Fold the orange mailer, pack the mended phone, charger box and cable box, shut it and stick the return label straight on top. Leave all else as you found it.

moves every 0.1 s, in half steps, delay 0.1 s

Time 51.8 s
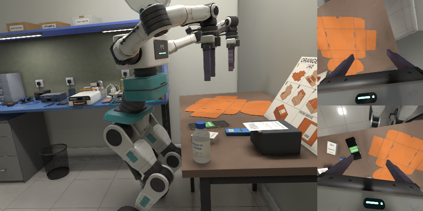C514 R552535487500600500537500593128e498479436 L606537578500600500537500593128e571481644

L498500499 B504500515
R497500496 L500500496
hold
hold
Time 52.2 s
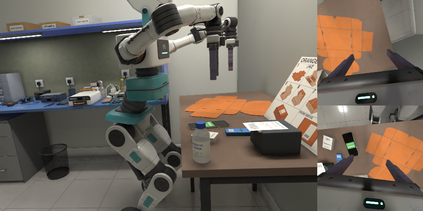C514 R558535490500600500532500595128e507479436 L606537584500600500532500595128e569481648

hold
hold
R500492500e500492500 L500492500e500492500
R500478500e500478500 L500478500e500478500
R500470500e500470500 L500470500e500470500
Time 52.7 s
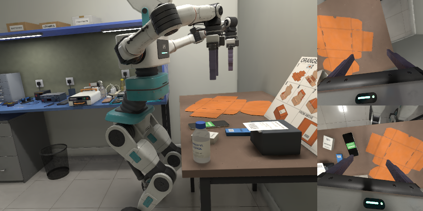C514 R558535490500600500532500595128e507478436 L606537584500600500532500595128e569481648

R500474500e500472500 L500472500e500472500
R500486500 L500486500e500484500
hold
hold
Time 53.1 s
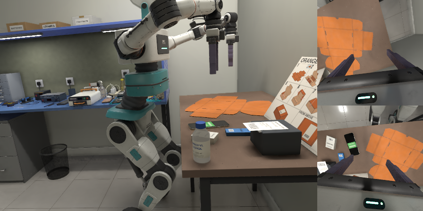C514 R558529490500600500532500595128e507473436 L606531584500600500532500595128e569475648

hold
hold
R515536505503506499460 L506534479497506501460
R529572510504512497460 L511568456496512503460
